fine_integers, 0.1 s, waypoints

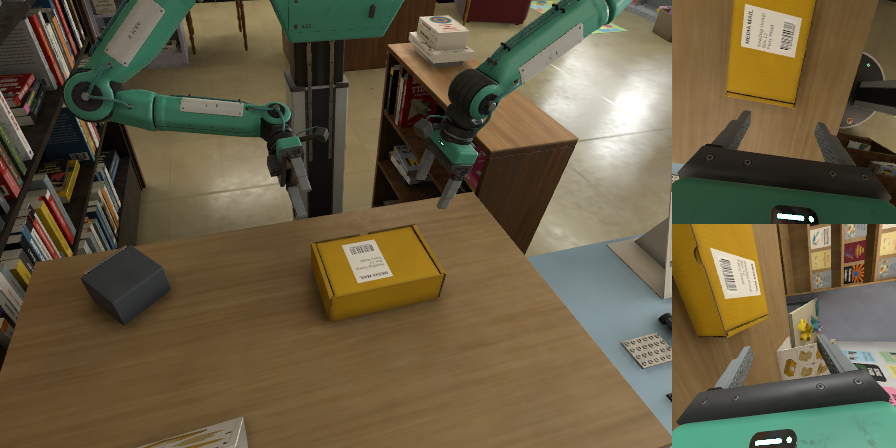R 443 -152 192, 93 11 -34, 34 5 94, 90. L 481 117 205, 1 -21 -98, -100 -4 0, 90. Base. Camera 1120 -268 750, -71 20 -67, 25 97 3
44321,-15219,19195,13842,15666,10903,8963,48126,11706,20529,21539,-20717,2270,9031,0,0,0

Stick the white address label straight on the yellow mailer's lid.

done
